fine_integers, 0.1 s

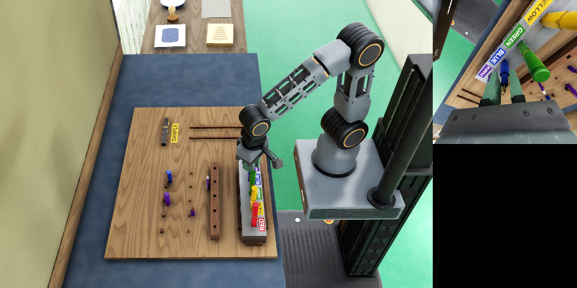R 364 123 125, 0 0 -100, 63 78 0, 19. Base. Camera 466 934 1088, 0 -68 -73, -100 0 -1
36442,12307,12452,-10502,-29593,42,1874,0,0,0

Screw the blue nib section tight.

36431,12306,12472,-4514,-31080,49,874,1,1,2
